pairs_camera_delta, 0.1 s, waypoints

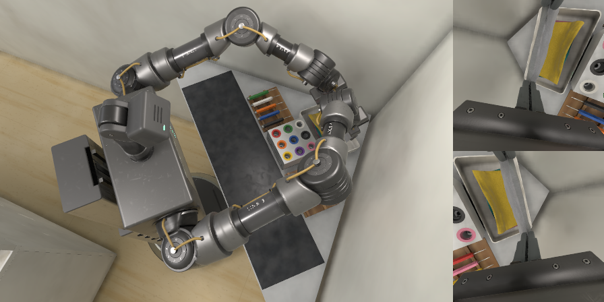R 434 -76 1054, 44 17 88, 82 -48 -31, 2. L 384 -192 1102, 43 17 88, -82 47 31, 2. Base. Camera 1969, -6 -35 -93

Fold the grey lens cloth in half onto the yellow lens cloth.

R: position x=+14 y=-4 z=+9 rotation rx=+0.6 ry=+1.5 rz=-0.6 grip=+2 | L: position x=+14 y=-3 z=+9 rotation rx=+0.8 ry=+1.6 rz=-0.9 grip=+3 | base forward=+0 left=+0 turn_left=+0.1
